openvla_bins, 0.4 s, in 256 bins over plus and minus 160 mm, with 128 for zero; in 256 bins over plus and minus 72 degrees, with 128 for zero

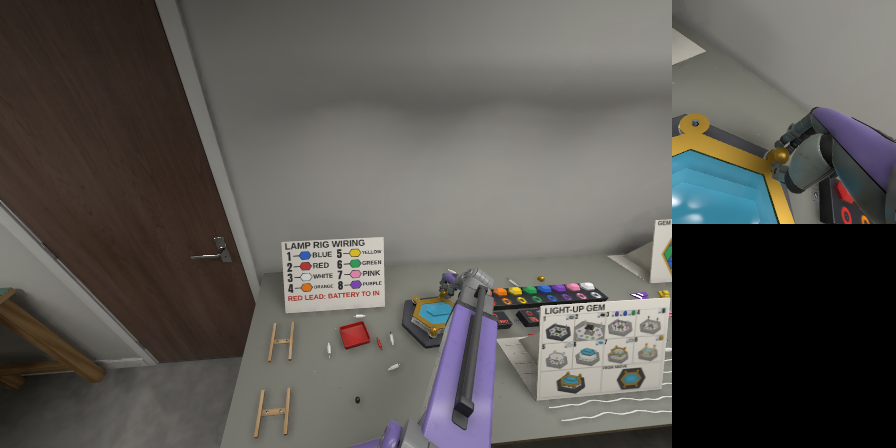R 448 284 924, -1 83 56, 8 -56 82, 17, tips 14 32 121, 24 64 123, 5 64 123, -8 28 64, -17 31 56. Base. Camera 1703, 0 -82 -57

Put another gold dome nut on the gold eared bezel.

127 128 128 128 192 173 6 128 128 128 128 128 128 128 128 128 128 128 128 128 128 128 128 128 128
